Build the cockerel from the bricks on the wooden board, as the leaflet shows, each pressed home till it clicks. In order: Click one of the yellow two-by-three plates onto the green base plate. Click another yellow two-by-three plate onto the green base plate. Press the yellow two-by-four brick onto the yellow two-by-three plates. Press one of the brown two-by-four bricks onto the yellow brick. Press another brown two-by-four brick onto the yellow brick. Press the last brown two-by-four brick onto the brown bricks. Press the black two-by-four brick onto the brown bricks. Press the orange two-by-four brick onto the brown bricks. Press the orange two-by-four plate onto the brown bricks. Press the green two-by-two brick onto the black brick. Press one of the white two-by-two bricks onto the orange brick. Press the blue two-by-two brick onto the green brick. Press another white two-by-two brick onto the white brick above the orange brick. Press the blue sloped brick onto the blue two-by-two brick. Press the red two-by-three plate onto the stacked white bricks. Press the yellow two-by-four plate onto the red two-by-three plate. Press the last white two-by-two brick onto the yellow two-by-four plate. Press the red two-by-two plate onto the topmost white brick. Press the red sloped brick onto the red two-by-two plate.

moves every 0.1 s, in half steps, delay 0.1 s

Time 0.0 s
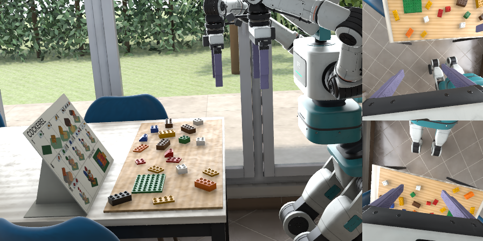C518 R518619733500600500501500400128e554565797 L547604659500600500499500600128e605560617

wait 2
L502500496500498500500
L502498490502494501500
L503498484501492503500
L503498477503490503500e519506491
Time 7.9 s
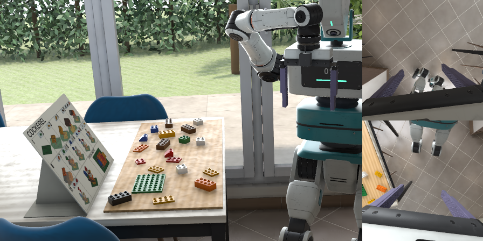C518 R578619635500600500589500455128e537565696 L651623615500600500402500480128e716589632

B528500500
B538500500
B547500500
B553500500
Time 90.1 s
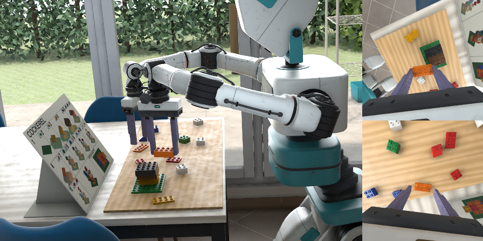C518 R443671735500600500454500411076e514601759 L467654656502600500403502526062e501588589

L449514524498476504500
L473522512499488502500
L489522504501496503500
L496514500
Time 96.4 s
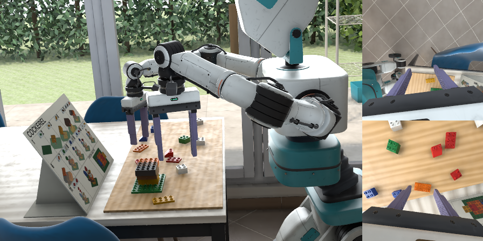C518 R443671735500600500454500411076e514601759 L481630581500600500401500484075e534584531

hold
R500516500 L498502499
R500530500
R499538502 L500500500
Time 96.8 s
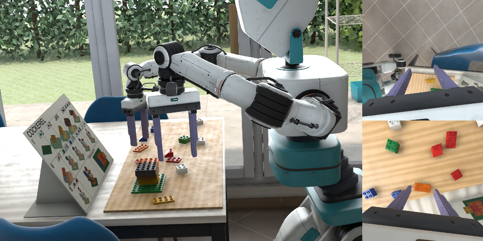C518 R443674735500600500454500411076e514603759 L481630581500600500401500484075e533584531

R500534500
R500522500
R500510500
hold
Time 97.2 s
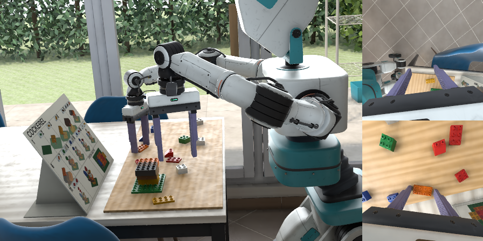C518 R443679735500600500454500411076e513605759 L481630581500600500401500484075e533584531

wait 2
R500500500500500500460
R500500500500500500460
R500500500500500500460
hold
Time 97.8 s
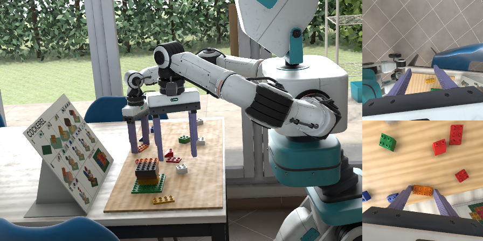C518 R443679735500600500454500411065e513605759 L481630581500600500401500484075e533584531

R500500500500500500490
R500500500500500500490
R498490499500500500490
R499472497
R503458477500508500500
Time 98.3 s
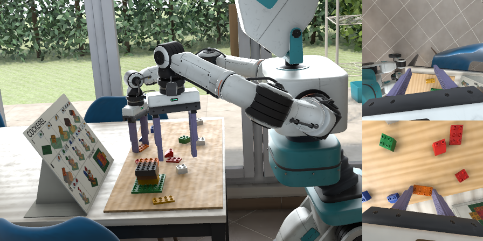C518 R443679735500600500454500411063e513605759 L481630581500600500401500484075e533584531

R507456449500522500500e497470488
R511458420500532500500
R513462399500542500500
R514468386498546499500
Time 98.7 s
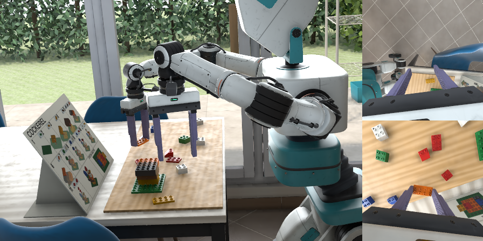C518 R444669725500600500441500419063e512599756 L481630581500600500401500484075e533584531

R516470383498548499500
R516472383498548499500
R516472383500548500500e479472439
R516472383500548500500
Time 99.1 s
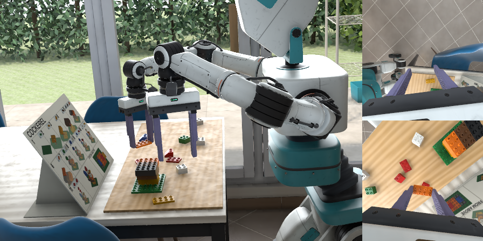C518 R448662699500600500416500445063e507595745 L481630581500600500401500484075e533584531

R513474384498548499500
R514478386497548501500
R514480391499546502500
R512488401499542502500
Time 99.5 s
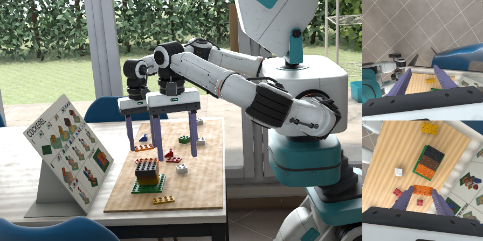C518 R451657673500600500402500479063e502590728 L481630581500600500401500484075e533584531

R510500417500534500500
R507512442498524499500
R504522469497514501500
R500522489
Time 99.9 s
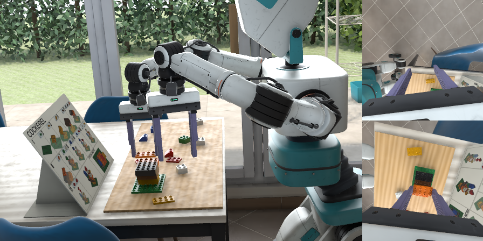C518 R454656655501600501400501506063e500589713 L481630581500600500401500484075e533584531

R499514497
hold
hold
hold
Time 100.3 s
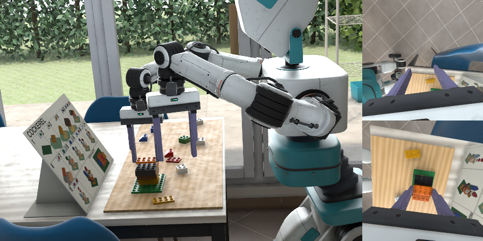C518 R454660653500600500400500508063e500591713 L481630581500600500401500484075e533584531

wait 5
R501504498
R501506498
R503506499
R500504500
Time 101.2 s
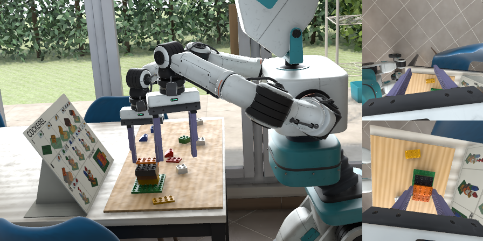C518 R454660653500600500400500508063e500591713 L481630581500600500401500484075e533584531

R500506500
R500506500
R500508500
R502512501501500498500
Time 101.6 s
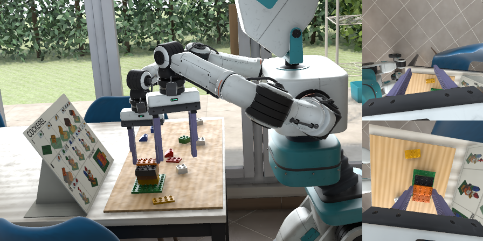C518 R454661653500600500400500508063e500591713 L481630581500600500401500484075e533584531

R502518501
R502524501
R503528503
R503530503e498504499
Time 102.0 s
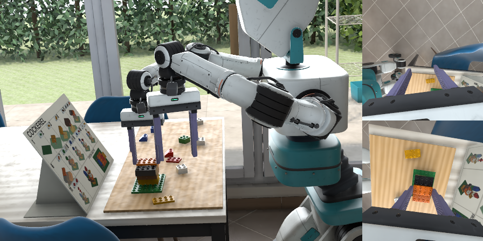C518 R454662653500600500400500508063e500592713 L481630581500600500401500484075e533584531

Re498504499
R504526502
R502514501
R500504500
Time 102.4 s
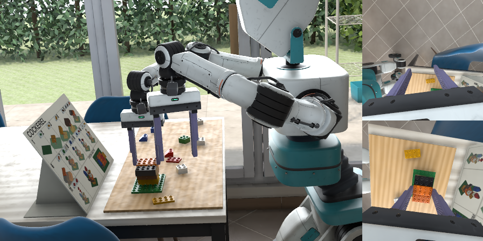C518 R454662653500600500400500508063e500591713 L481630581500600500401500484075e533584531

R500500500
R500500500500500500500
hold
hold
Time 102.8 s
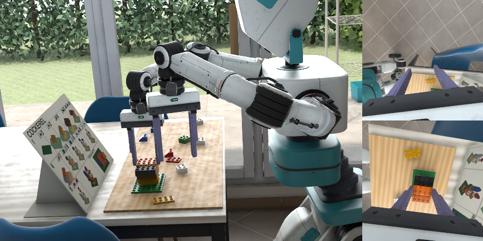C518 R454662653500600500400500508063e500591713 L481630581500600500401500484075e533584531

R500500500500500500513
hold
hold
hold
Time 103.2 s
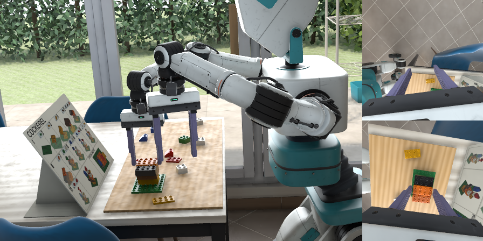C518 R454662653500600500400500508076e500591713 L481630581500600500401500484075e533584531

R500496500
R501476503
R504458511500502500500
R515462546500510500500
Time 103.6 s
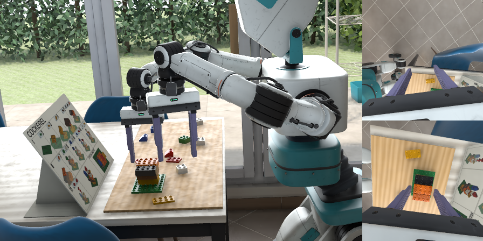C518 R455658654500600500400500508076e500590713 L481630581500600500401500484075e533584531

R525478583500516500500
R534496608501522498500
R539510617501524498500
R540516620501524498500e546496611
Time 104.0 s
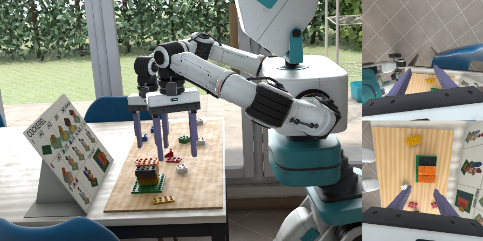C518 R461655676499600500403499524076e506585737 L481630581500600500401500484075e533584531

R542518620501524498500e553500604
R542518620501524498500e560510600
R540518620501524498500e566518596
R542518620501524498500e571520587
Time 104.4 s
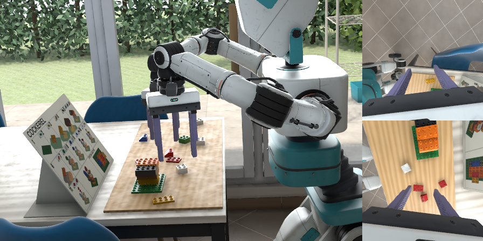C518 R469658699499600499408499539076e516586754 L481630581500600500401500484075e533584531

R541518622501524498500e576524581
R540518620501524498500e580532573
R538518619503524499500e580532563
R537522612503522499500
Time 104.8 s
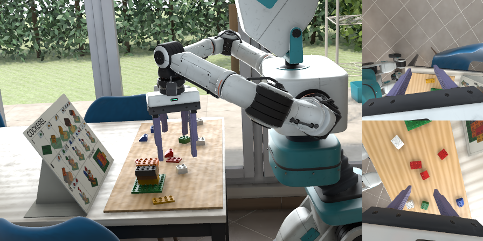C518 R478662726499600499417500555076e533592773 L481630581500600500401500484075e533584531

R534526597501520498500
R526532572501514498500
R514534543503508499500
R505524519
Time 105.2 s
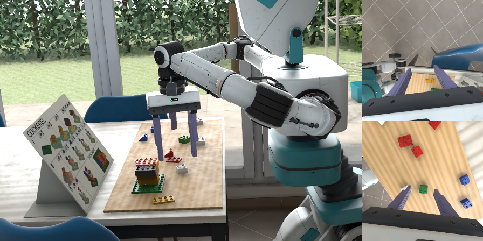C518 R484669746500600500425500566076e549601784 L481630581500600500401500484075e533584531

R502512505
hold
R500502500
hold
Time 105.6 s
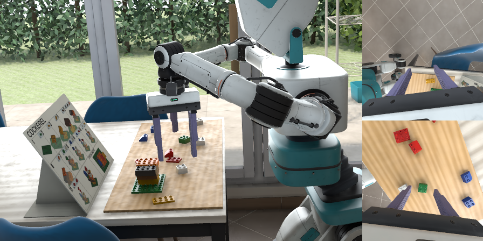C518 R484671746500600500425500566076e549601784 L481630581500600500401500484075e533584531

hold
hold
R500500500500500500468
hold
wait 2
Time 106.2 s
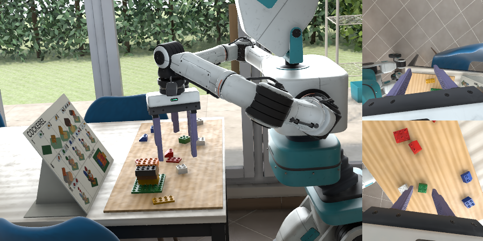C518 R484671746500600500425500566044e549601784 L481630581500600500401500484075e533584531

hold
hold
R500512500
R500536500
R500542500
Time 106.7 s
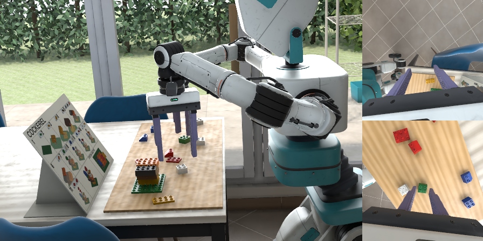C518 R484673746500600500425500566044e549602784 L481630581500600500401500484075e533584531

R500526500
R498508499
R500502500
hold
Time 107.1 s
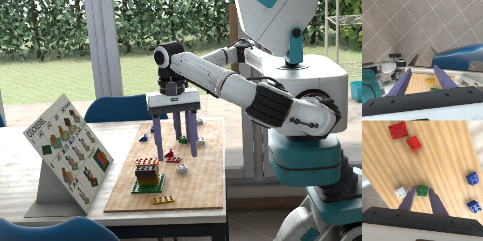C518 R484678746500600500425500566044e549603784 L481630581500600500401500484075e533584531

hold
R500500500500500500460
R500500500500500500460
R500500500500500500460
hold
R500500500500500500466
hold
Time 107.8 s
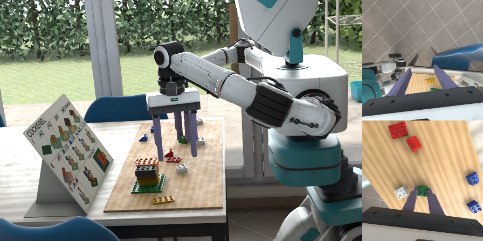C518 R484678746500600500425500566031e549603784 L481630581500600500401500484075e533584531

R500496500
R499480497
R497464488
R487458460500492500500e473474486
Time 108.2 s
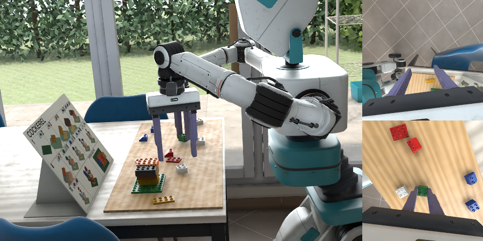C518 R484674745500600500425500566031e548602784 L481630581500600500401500484075e533584531

R477458427500486500500e447460471
R469464400501482498500e429458458
R463470384498478499500e417460445
R461476377498478499500e415460433
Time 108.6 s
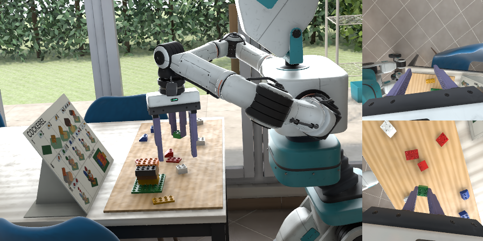C518 R478666724500600501417500555031e533593774 L481630581500600500401500484075e533584531

R460476376499478502500
R460476376499476502500
R461476377497476501500
R461476377497478501500
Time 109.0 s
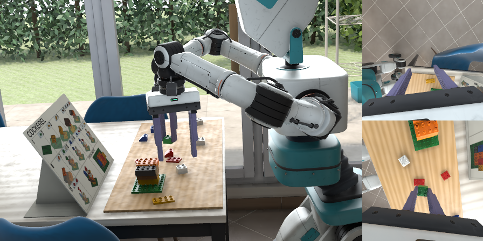C518 R469661697500600501408500540031e516587755 L481630581500600500401500484075e533584531

R461476377499478502500e442486397
R460476376499476502500e452486390
R459476378499476502500
R461478383499478502500
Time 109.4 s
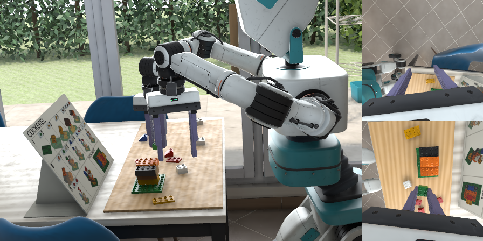C518 R462656672501600501403500525031e506585736 L481630581500600500401500484075e533584531

R464480391497480501500
R469490406499482502500
R473502425499486502500
R482514455499492502500
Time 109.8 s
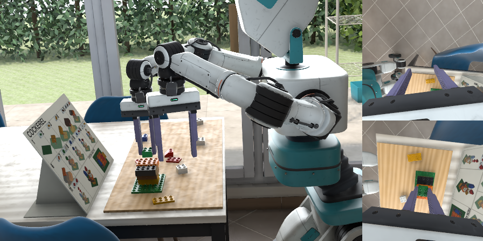C518 R456653649501600501401501510031e501587710 L481630581500600500401500484075e533584531

R491522481
R495518496
R497510501499500502500
hold
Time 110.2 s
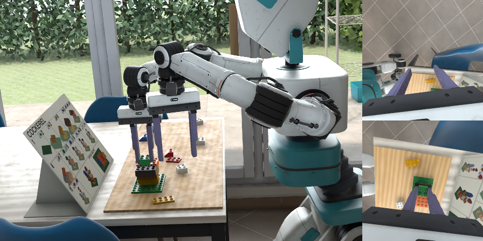C518 R454656645500600500400500508031e501590703 L481630581500600500401500484075e533584531

hold
hold
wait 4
R500506500
R500512500
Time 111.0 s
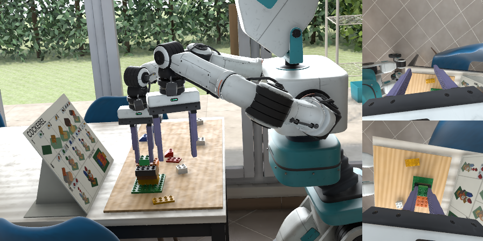C518 R454657645500600500400500508031e500590704 L481630581500600500401500484075e533584531

R499514502
R499510502
hold
R502504501
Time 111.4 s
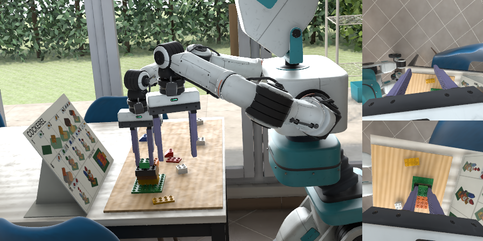C518 R454659645500600500400500508031e500591704 L481630581500600500401500484075e533584531

R502504501
R500506500
R499506502
R501508503503500499500
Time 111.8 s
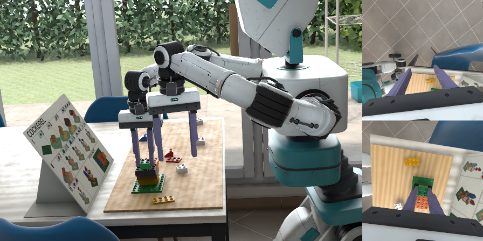C518 R454660645500600500400500508031e500592705 L481630581500600500401500484075e533584531

R500512504
R500516504
R501518507
R501520507
